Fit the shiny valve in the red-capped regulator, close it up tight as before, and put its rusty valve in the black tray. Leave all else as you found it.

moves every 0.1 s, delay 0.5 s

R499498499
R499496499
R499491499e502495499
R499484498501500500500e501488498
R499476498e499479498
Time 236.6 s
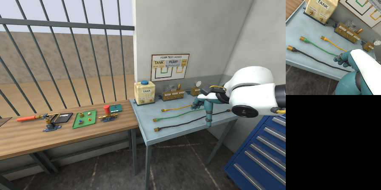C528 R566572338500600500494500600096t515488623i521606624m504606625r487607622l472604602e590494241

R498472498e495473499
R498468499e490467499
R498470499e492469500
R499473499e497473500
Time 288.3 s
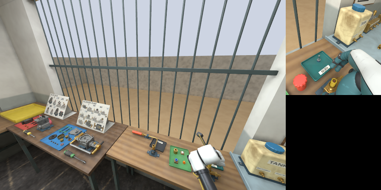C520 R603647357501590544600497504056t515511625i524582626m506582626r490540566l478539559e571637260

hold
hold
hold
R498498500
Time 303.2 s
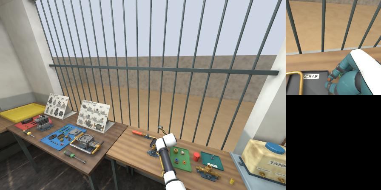C521 R545662407470588537577500563000t516534625i517552626m507544566r490541559l478541553e535625291

R500507499
hold
hold
hold
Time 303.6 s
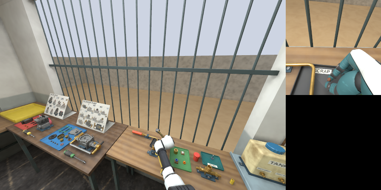C521 R540672410465587534570500571000t517534625i517552626m507544566r490541559l478541553e534619296

Rt500504499i500498500
Rt500499500i500501500
Rt500498500i500502501
Rt500496500i500503501
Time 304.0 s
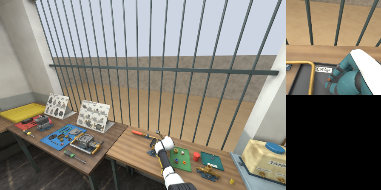C520 R541674410465587534569500572000t516534625i517551626m507544566r490541559l478541553e535618297

Rt500491499i498513500m500500502r500500502l500500501
Rt500485499i499519499m500500505r500500503l501498503
Rt500491500i499516499m500500506r500500503
Rt499496500m500500502r500500503l501499503
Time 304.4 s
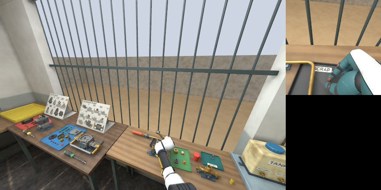C520 R541675410465587534569500572001t516533625i517553626m507544566r490541559l478541553e535618297

Rt499501500m500500502l500500502
Rm500500503r500500502l500500502
Rr500500502l500500502
hold
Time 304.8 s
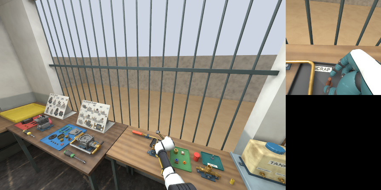C521 R541675410465587534569500572019t516522624i516567626m507544569r490541561l479540555e535618297

R499493498r500499501
R499484498r500499501
R504475497500502500500
R513468494499505500500
R527467489498508499500
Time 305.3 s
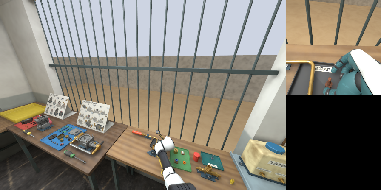C521 R541675410465587534569500572022t515521624i515573626m507543574r490541564l479539558e535618297

R541472484498511499500
R550480482498513499500
R556489481498514499500
R557494481497514499500
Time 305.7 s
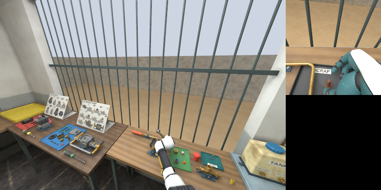C521 R541670410465587534570500571022t515521624i515573626m507543574r490540566l479539559e535620295

R557498481497514499500
R556498481498514499500
R556498481498513498500
R557497481498513498500
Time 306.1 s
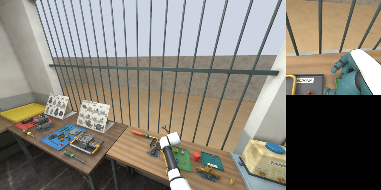C521 R553661406470588536577501563022t515521624i515573626m507543574r490540566l479539559e540624292

R557497481497514499500
R557499480497514499500
R557498481498514499500
R557498481498514498500
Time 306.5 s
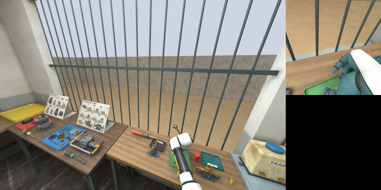C521 R578660398479590539589502546022t515521624i515573626m507543574r490540566l479539559e551626289

R556498481498514498500
R552502482498513499500
R545508485498511499500
R531513489498509499500
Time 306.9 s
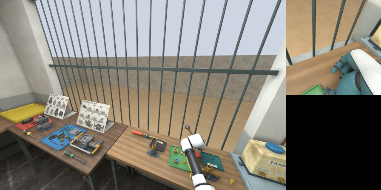C520 R600660391487591539596502529022t515521624i515573626m507543574r490540566l479539559e562625287

R517516494499507499500
R505513497499505499500
R500506498
hold
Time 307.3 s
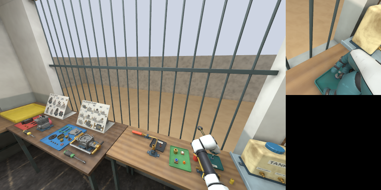C520 R622660384495592538599501511022t515521624i515573626m507543574r490540566l479539559e571622286

R499498498
hold
R500499499t500505500i500495500
R504502498501500500500t500504499i500495499m500500499r500500499
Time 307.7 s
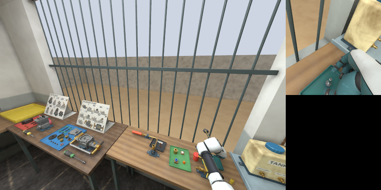C520 R631667381499593536600500501022t515521624i515573626m507543574r490540566l479539559e573619289

R508506497t500504500i500495500m499500500r499500500
R508510497t500503499i500496499m500500499
R505511498t500501500i500499500m500500501r500500501
R501511499t500503500i500496499m500500499r500500499
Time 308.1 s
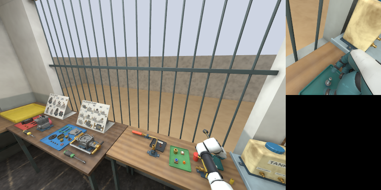C520 R631667381500593536600500500022t515521624i515573626m507543574r490540566l479539559e572619289

R499509499t500498500i500501500m500500501r501500500
Rt500503500i500496500m500500499r500500499
Rt500499500i500502500m500500501r500500501
R499498498
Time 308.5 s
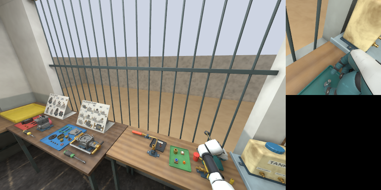C520 R634670381500593537600500500014t515526624i515567625m506543574r490540566l479539559e573618290

hold
hold
hold
hold
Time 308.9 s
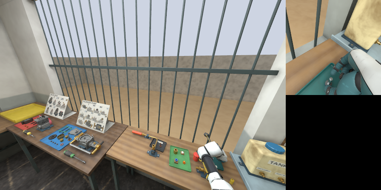C521 R634674381500593537600500500012t515527624i516565625m507543574r490540565l479539559e572617291

R499497498
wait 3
Rt500504500i499497500
hold
hold
Rt500503500i500496500
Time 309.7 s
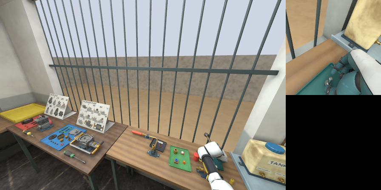C520 R634674380500593537600500500014t515526624i516567625m506543574r490540566l479539559e572617291

R499497498t500503500
Ri501496500
Rt500503500i501496500
Rt500503500
Rt500503500i500496500
Rt500503500i500496500
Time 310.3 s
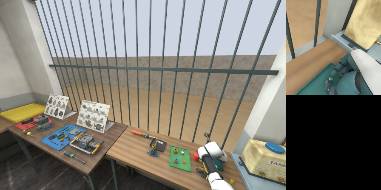C520 R634674380500593537600500500008t515530624i515564625m506543574r490540566l479539559e572617291

Rt500503500
Rt499503500i500496500
Rt500501500i500499500
Rt500503499i500496499m500500498r500500498l500500499
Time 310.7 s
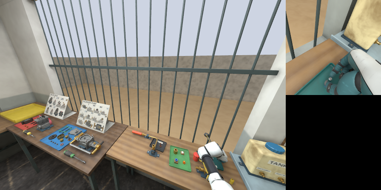C520 R634674380500593537600500500003t515534624i516559625m506543574r490540566l479539559e572617291

R499496499m500500497r500500497l500500498
R499488499t501505499i501495499m500500497l500500497
R499477498m500500497r500500497
R496464494m500500497l501501498
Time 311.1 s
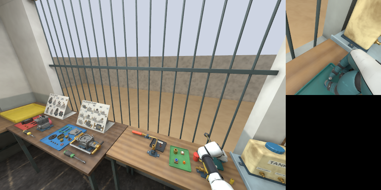C520 R634674380500593537600500500000t515536624i516556626m506543574r490540566l479539559e573617291

R490456488i501495498r500501498
R481458479500501501500t501505498m500500498r500501498l500501499
R473465471t501506498i501495498
R466471465m500500498r500501498l500500499
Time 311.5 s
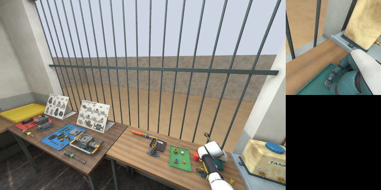C521 R634673380500593537600500500000t515536624i516555626m506543572r490540564l479539557e573617290

R462471461500500500500l500500499
R460474458i500494498
R458477456
R459484457499501501500
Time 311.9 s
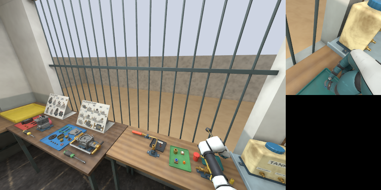C521 R631659377500593537600500500000t515536624i516555626m506544569r490541561l479540555e576622283

R462489460
R470495469
R478497477
R486499487
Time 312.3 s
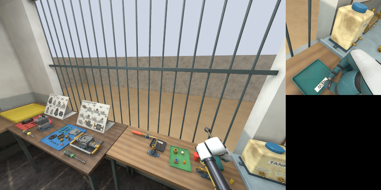C520 R618648363501593537600500499000t515537624i516555626m507544567r490542560l478540554e578630269

R493499494
hold
hold
hold
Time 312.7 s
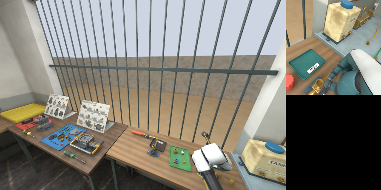C520 R604644348501593537600500498000t515537624i516555625m507544567r490542559l478540554e575636259

hold
hold
hold
R498499501
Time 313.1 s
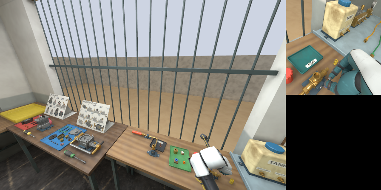C520 R600644345500593537600500498000t515537624i516555625m507544567r490542559l478540554e573637257

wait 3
R506503507
R512509515
R518516523500501499500
R519518525
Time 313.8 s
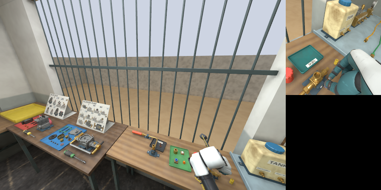C520 R600644345500593537600501498000t515537624i516555625m507544567r490542559l478540554e573637257

R514519518
R507516509
R501510502
hold
